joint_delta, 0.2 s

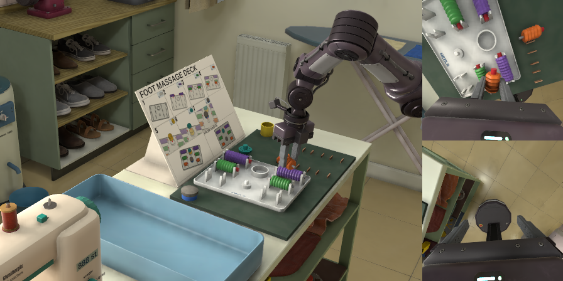R joints 145 4 -134 120 -32 32 -159, 374 -21 136, 0 0 -100, 0 -100 0, 110. L joints 33 135 -61 132 -51 13 -48, 219 497 98, 3 5 -100, 48 -88 -2, 30. Torso joints 748. Base. Camera -1269 884 897, 89 -10 -44, -9 -100 5

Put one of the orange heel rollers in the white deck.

R499499499498500500499500 L541569388491548495518492 B500500500
